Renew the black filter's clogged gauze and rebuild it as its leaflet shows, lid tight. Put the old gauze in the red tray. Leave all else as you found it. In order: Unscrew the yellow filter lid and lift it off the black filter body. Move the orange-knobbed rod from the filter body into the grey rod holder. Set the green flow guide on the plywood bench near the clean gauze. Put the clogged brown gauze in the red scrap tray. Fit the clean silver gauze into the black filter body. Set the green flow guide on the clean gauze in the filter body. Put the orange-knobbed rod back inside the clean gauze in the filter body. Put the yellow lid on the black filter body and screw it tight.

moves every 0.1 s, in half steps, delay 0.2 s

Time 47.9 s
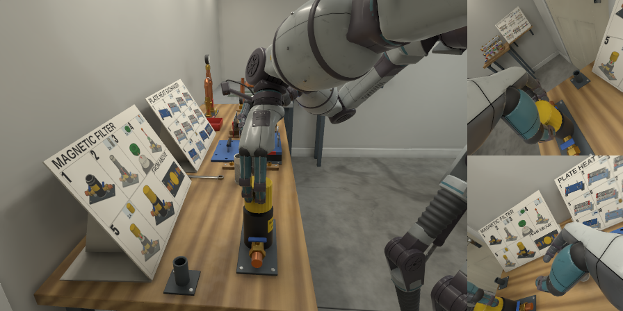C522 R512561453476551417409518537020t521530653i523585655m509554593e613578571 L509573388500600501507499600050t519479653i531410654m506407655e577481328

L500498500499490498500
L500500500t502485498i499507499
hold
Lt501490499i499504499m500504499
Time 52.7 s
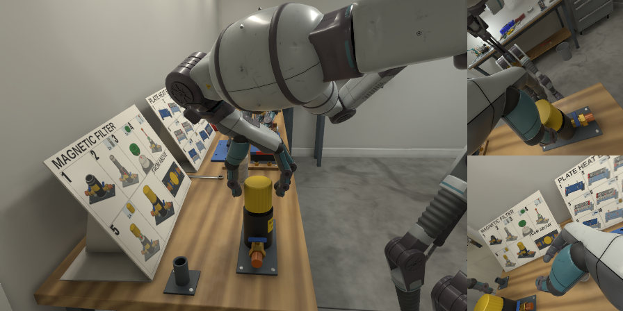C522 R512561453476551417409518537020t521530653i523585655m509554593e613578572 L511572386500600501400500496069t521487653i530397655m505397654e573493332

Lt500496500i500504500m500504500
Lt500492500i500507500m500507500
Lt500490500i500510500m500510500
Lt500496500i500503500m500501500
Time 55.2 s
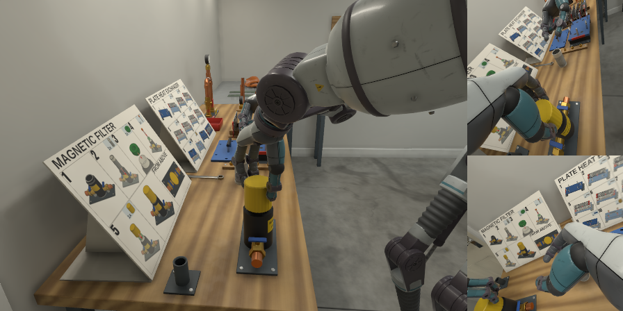C522 R513561453476551417409518537020t521530653i523585655m509554593e613578572 L512572389501600500555500416051t524478653i531407654m506406654e604475299

L492502493498464501500t497479496e484418545
L492502493498464501500t497480496e490448530
L495502494498464501500e500496503
L495502494497458500500e510546473
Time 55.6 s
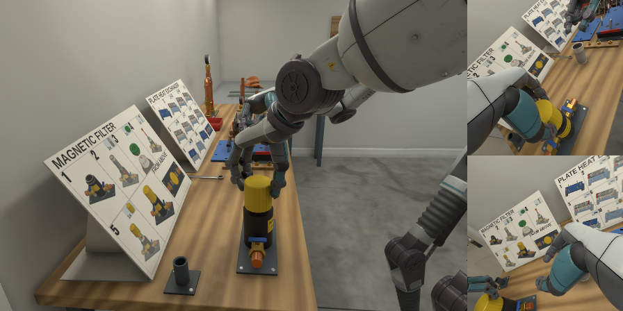C522 R513561453476551417409518537020t521530653i523585655m509554593e613578572 L512572389500600501577500436050t524477653i531408655m506406654e602458306

L492502493497446500500e510588457
Re501500502 L492502493498434501500e507608460
L491500492498424501500e492588483
L491500492497412502500e468548517
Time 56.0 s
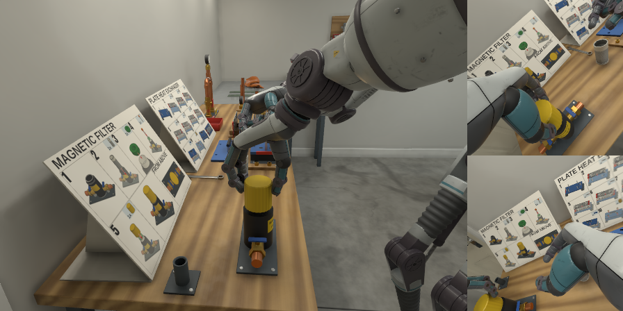C522 R512561453476551417409518537020t521530653i523585655m509554593e613578572 L512572390501600500593499462050t522478653i530408654m506406654e603465302

L492500493496402501500e445522544
L492500493496394501500e431512562
L493500490497390500500e423512578
L494500492497388500500e422512586
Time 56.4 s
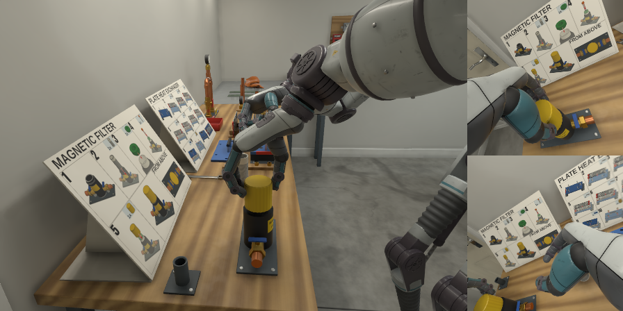C522 R512561453476551417409518537020t521530653i523585655m509554593e613578572 L511572390501600501598499521050t523478653i530408654m506406654e597477304

L495500494496388498500e426504591
L497500492496388498500e433512588
L498500494495394496500t499480496i499509498m500505499e443516580
L501500494495410496500e458500567
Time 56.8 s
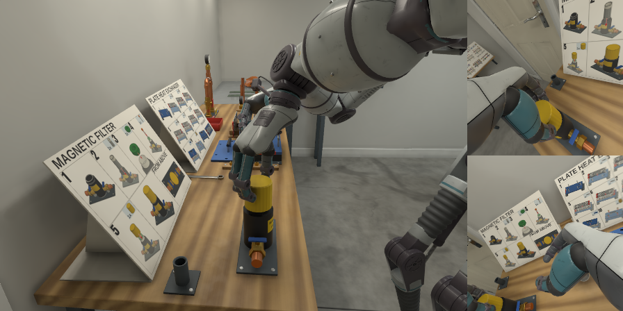C522 R512561453476551417409518537020t521530653i523585655m509554593e613578572 L510572389499600502553498585050t521479653i530409654m506407654e583479319

L500500497496434498500e469482556
L500500497499464498500
L502500499499488498500t502480497i500511499m501508499e492492516
hold
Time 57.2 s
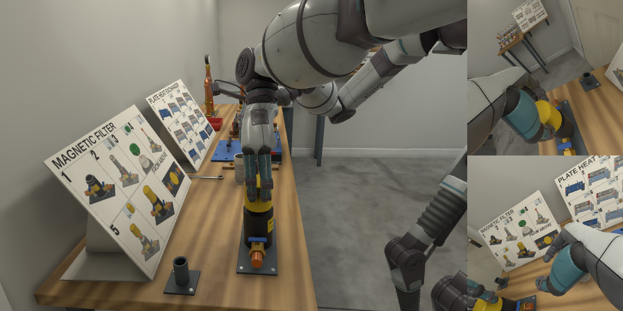C522 R512561453476551417409518537020t521530653i523585655m509554593e613578571 L509572388499600500492500600050t519478653i530408654m506406654e574479333

Lt502479496i499512498
L500500500t502481497i499511498
L500496500t502482497i499510498m500507498
L500492500t502483497i499509498
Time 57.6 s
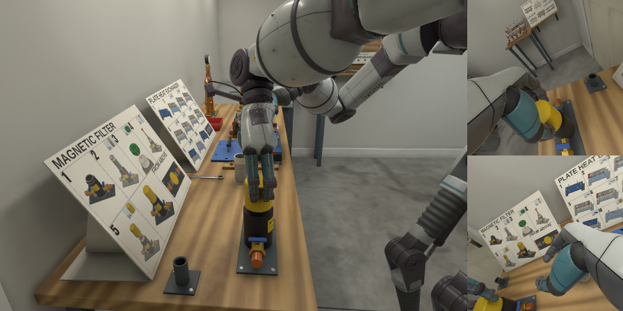C522 R512561453476551417409518537020t521530653i523585655m509554593e613578572 L509572388500600500486500599050t520477653i530408655m506405655e573478334

L500488500t502484497
L500490500t502484498m500506499
L500494500
L500498500t502482497m501507498
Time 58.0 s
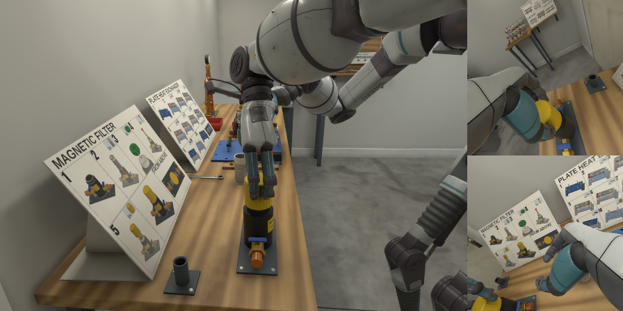C522 R512561453476551417409518537020t521530653i523585655m509554593e613578572 L509570388500600500486500599051t520478653i530408654m505406655e573477334

hold
hold
R502502476501498502500 L500486500e501482504
R504506449504498505500 L500474500e504466505
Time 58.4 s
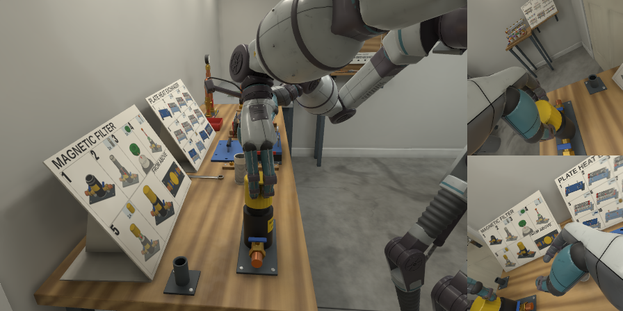C522 R512561453476551417409518537020t521530653i523585655m509554593e613578572 L509570388500600500486500599050t521478653i530408654m506406654e573477334

R508508417506496508500 L499458498e506448508
R511512394509496508500 L501454494500502500500e510450503
R511510382509494508500 L501450484502508506500e521456482
R511510382507494510500 L502460466501518512500e536462455
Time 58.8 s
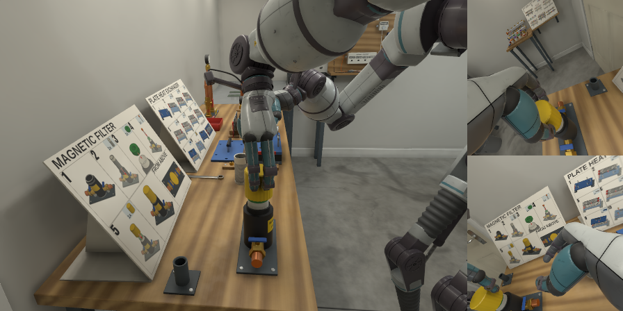C522 R513563441476553418408513536020t521530653i523585655m509554593e609583564 L509564388500600500487500599050t521478653i530408654m506406654e574471335

R512512383508494511500 L507478442502532519500e555472426
R512510386508496511500 L508488424502542523500t503482497i499510498e574494395
R511508404506496508500 L510498413505548526500e591508382
R509508428505496506500 L508502411506550528500e608510377
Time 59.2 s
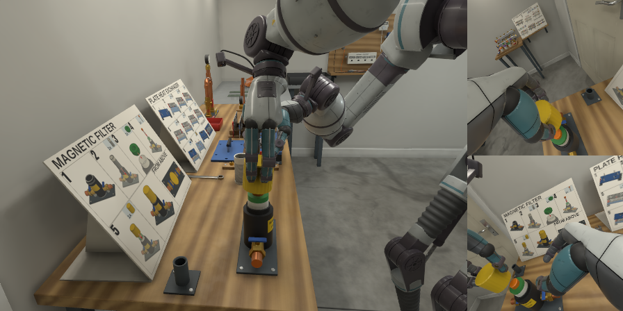C522 R516566414475556421405503532020t521530653i523585655m509554593e598595537 L510556378488599502507499600050t521478653i530408654m506406654e585463321

R504504465 L508500414509550528500t502481497e620516380
R502500489 L508500417510548527500e632522383
L508502417515548526500e641534392
L508508414516548525500e649548398
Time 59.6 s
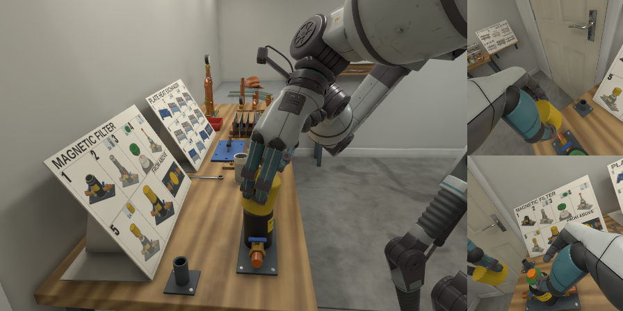C522 R517567404475557422405500531020t521530653i523585655m509554593e596597528 L510557362474596512538499593050t522478653i530408654m506406654e602465303

L506514408518548524500e651554412
L504526405520550523500e644560429
L503538408523550520500e631562444
Re500498500 L503536410524548519500e604558462
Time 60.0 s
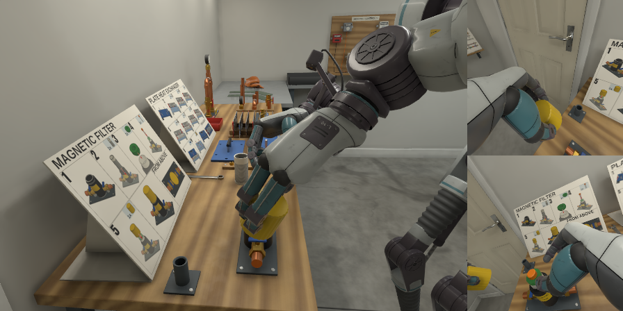C522 R517567404475557422405500531020t521530653i523585655m509554593e596597528 L511560344467588535571498571050t522478653i530408654m506406654e637476280

L504534425520538517500e570544477
L501530442515528514500e540528487
L496506468e515506496
L498506487502504503500e506504498
